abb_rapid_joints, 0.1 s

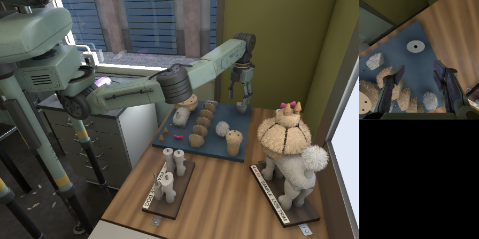R joints 25 104 -90 68 -77 95 7, 839 103 115, 0 -1 -100, 60 -80 0, 68. Torso joints 618. Base. Camera 538 -744 631, 3 82 -57, 99 -9 -7
MoveAbsJ [25.3,103.6,-90.0,68.4,-77.4,95.4,7.1], vmax, fine, tool0;
g_MoveTo 68.2;
Set_torso [618.1];
Set_base [0.0,0.0,0.0];

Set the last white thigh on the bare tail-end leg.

MoveAbsJ [18.5,102.4,-91.4,59.6,-79.0,95.1,0.7], vmax, fine, tool0;
